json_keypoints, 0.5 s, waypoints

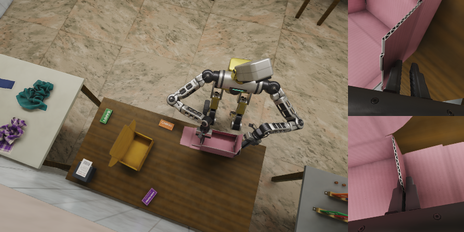R 468 -170 808, 50 0 -87, -4 -100 -3, 2. L 465 104 909, 50 -46 -74, 0 85 -53, 15. Base. Camera 843 -202 2440, -31 -13 -94, -22 97 -6
{"right": {"points": [408.9, -170.5, 912.3, 468.9, -158.9, 808.4, 467.9, -181.2, 807.8]}, "left": {"points": [405.3, 159.3, 997.7, 465.2, 119.4, 900.1, 465.2, 89.4, 918.7]}, "base": [0.0, 0.0, 0.000]}

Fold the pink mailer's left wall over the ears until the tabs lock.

{"right": {"points": [407.2, -167.3, 905.3, 467.2, -159.6, 801.2, 466.3, -179.6, 801.1]}, "left": {"points": [404.7, 70.3, 1005.6, 464.7, 89.7, 895.1, 464.3, 7.1, 912.6]}}
